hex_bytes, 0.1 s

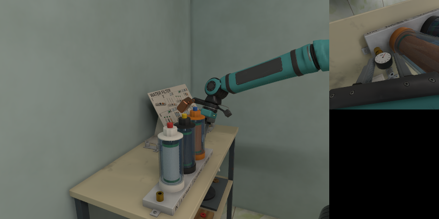R 153 337 884, -33 92 -19, -43 -33 -84, 47. Camera 421, -1 23 97, 100 3 0

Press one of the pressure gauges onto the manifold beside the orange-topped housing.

800800800800800800831
